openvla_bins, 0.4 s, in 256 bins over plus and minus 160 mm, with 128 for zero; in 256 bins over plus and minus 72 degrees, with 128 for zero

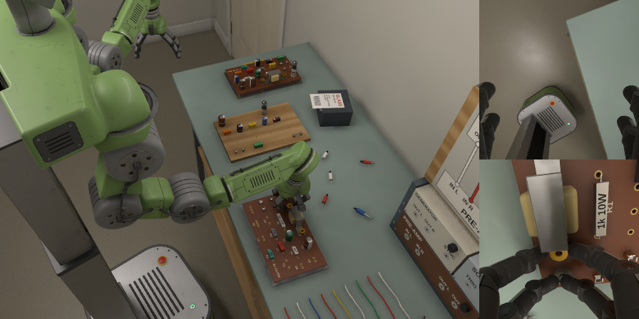R 150 126 1291, -3 50 86, -97 18 -14, 19, tips 18 -18 146, 18 16 147, -18 8 144, -18 -8 145. L -296 -391 1529, 1 63 78, 100 1 -1, 126, tips 18 74 147, 18 -74 147, -18 -74 147, -18 74 147. Base. Camera 1124, -1 -63 -77

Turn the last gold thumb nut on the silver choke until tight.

122 131 125 128 92 84 43 129 129 128 128 128 128 128 135 129 128 122 129 128 128 128 128 128 128 255 128 128 128 128 128 128 128 128 128 128 128 128 128 128 128
